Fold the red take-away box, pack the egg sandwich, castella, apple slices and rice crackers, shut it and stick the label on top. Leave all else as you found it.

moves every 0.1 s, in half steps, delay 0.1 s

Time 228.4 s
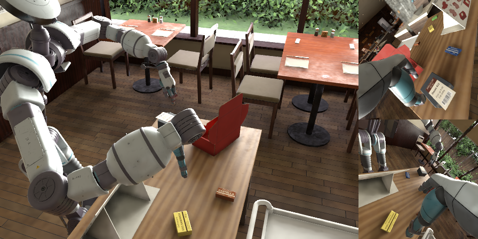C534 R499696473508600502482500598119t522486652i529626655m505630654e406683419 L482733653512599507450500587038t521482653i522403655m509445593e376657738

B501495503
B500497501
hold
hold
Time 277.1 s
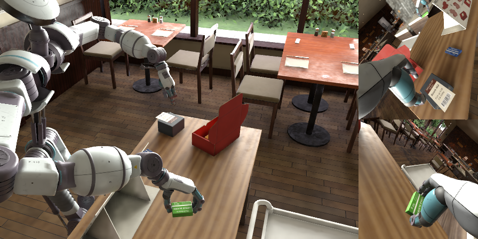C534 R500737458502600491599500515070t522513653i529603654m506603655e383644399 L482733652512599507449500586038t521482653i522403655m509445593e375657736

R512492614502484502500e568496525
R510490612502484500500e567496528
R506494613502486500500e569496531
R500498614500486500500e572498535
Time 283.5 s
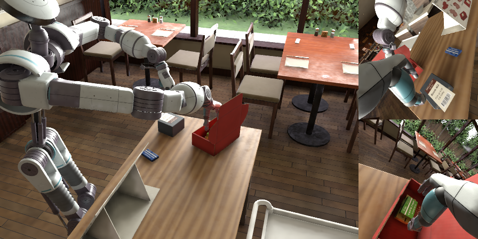C534 R542751619508600494569499573101t521497654i529618655m506619655e468659511 L482733652512599507449500586038t521482653i522403655m509445593e375657736

R435476407498504500500e492464387
R432478405498504498500e484466391
R432480405496504499500e479472394
R431482408496504501500e473478397
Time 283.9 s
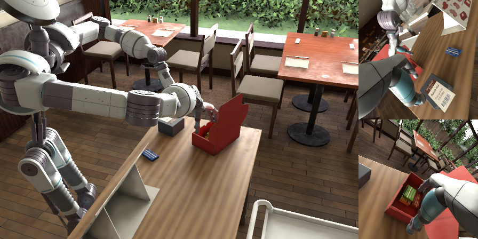C534 R529745600510599493571498571111t521492654i530624654m505623655e466651489 L482733652512599507449500586038t521482653i522403655m509445593e375657736

R430484406496504501500e470480400
R432480405496504501500e464480401
R432480405496504501500e459480404
R432482405496504501500e455482407
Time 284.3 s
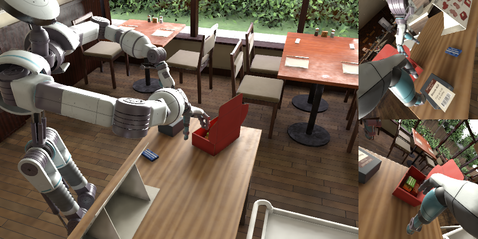C534 R515741581511599491573499568111t521492654i530624654m505624655e460647468 L482733652512599507449500586038t521482653i522403655m509445593e374657736

R433482407e451482408
R433482407496504499500e448484411
R433482407e442484412
R436482413496504501500e439486418
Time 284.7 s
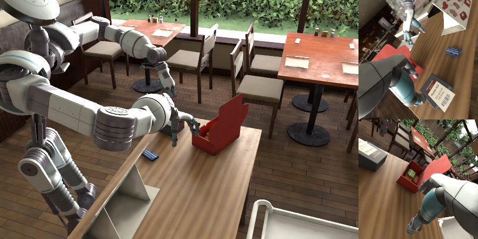C534 R501737562512599489575498566111t521492654i530624654m506624655e449644448 L482733652512599507449500586038t521482653i522403655m509445593e375657736

R458490443e459490449
R483496477
hold
R505502503498500500500
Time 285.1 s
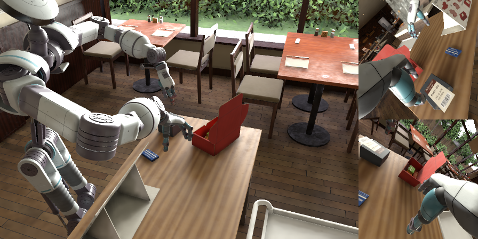C534 R494735552512599488575499566111t521492654i530624654m506624655e441642437 L481733651512599507449500586038t521482653i522403655m509445593e374657736

hold
hold
hold
hold
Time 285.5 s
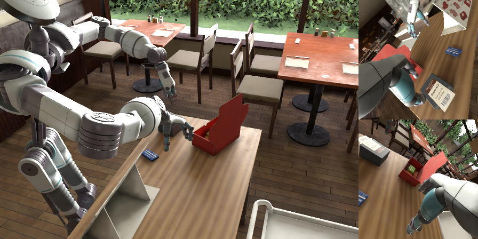C534 R494735553512598487575500566111t521492654i530624654m506624655e441642437 L482733652512599507449500586038t521482653i522403655m509445593e375657736

R500500500
R500500500
hold
hold
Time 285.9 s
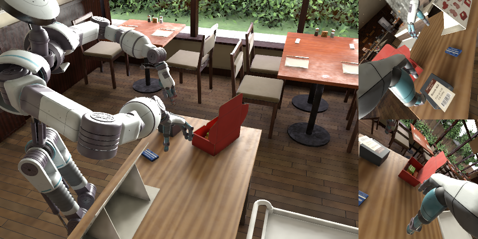C534 R494735553512598487575500566111t521492654i530624654m506624655e441642437 L482733652512599507449500586038t521482653i522403655m509445593e375657736

hold
hold
B500502499
B500504498
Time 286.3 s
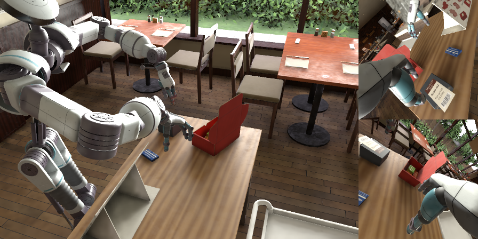C534 R494735552512598487575500566111t521492654i530624654m506624655e441642437 L482733652512599507449500586038t521482653i522403655m509445593e375657736

B500506497
B500507496
R498500500 B500509495
B500511493
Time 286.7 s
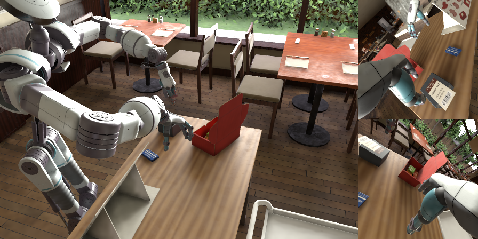C534 R494735554512598487576500565111t521492654i530624654m506624655e440642438 L483733653512599507450500587038t521482653i522403655m509445593e376657738

B500513492
B500515491
B500517491
B500519490
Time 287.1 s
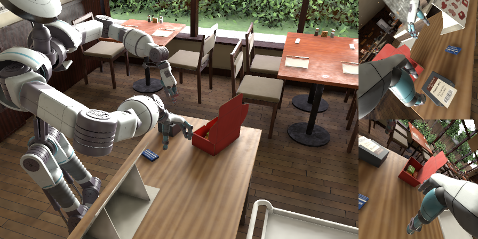C534 R493735555511598487578500563111t521492654i530624654m506624655e437642441 L484733655512599507452500588038t521482653i522403655m509445593e380657742

B500520489
B500522488
B501524487
B501525486
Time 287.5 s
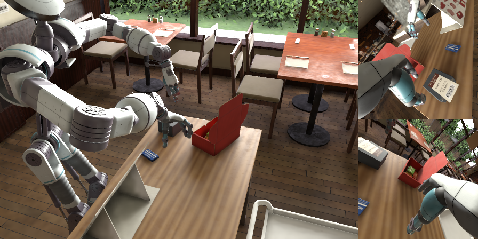C534 R493735559511598486580500561111t521492654i530624654m506624655e433642447 L487733659512599507455500589038t521482653i522403655m509445593e385657749

B501527484
B500528484
B500530483
B500531483
